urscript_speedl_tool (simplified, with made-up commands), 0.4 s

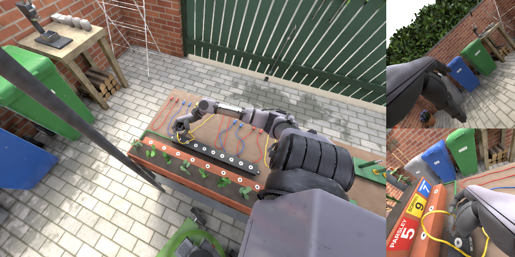R -78 707 360, -29 51 -81, -83 28 48, 0, tips 14 39 108, 21 53 109, 5 45 63, -12 43 56, -28 40 52. L -374 644 -237, -50 83 24, 66 54 -52, 96, tips 15 12 123, 26 -105 124, 5 -106 125, -16 -106 122, -40 -102 103. Base. Head -63 60. Camera 782, 0 87 50, 100 0 0

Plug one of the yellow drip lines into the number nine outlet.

right: speedl(in_tool([-0.021, 0.007, 0.015, -0.01, -0.07, 0.02]), a=5)
right: rq_move(255)
right: set_thumb([0.000, 0.000, 0.000])
right: set_index([0.000, 0.000, 0.000])
right: set_middle([0.000, 0.000, 0.000])
right: set_ring([0.000, 0.000, 0.000])
right: set_little([0.000, 0.000, 0.000])
left: speedl(in_tool([0.000, 0.000, 0.000, 0.00, 0.00, 0.00]), a=5)
left: rq_move(0)
left: set_thumb([0.000, 0.000, 0.000])
left: set_index([0.000, 0.000, 0.000])
left: set_middle([0.000, 0.000, 0.000])
left: set_ring([0.000, 0.000, 0.000])
left: set_little([0.000, 0.000, 0.000])
set_base([0.000, 0.000, 0.000])
set_head([0.00, 0.00])
